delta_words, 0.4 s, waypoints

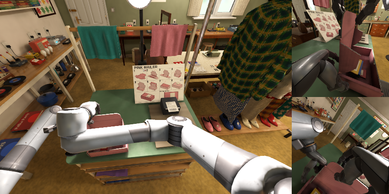R -266 439 323, -5 98 19, -21 -20 96, 26, tips 17 26 123, 25 68 124, 6 68 124, -14 68 121. L -308 597 325, 43 82 -38, -67 0 -74, 40, tips 17 -7 124, 27 -85 125, 6 -44 75, -13 -40 67. Base. Head -6 43. Camera 1454, 0 68 73, 100 0 0

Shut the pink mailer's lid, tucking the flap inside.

R right 0 close 8t500505500i500496500m500496500r500495500 L right 0 tipaway 0 close 1t501500500i500499500m500500500r500500500 B500500500 E501500
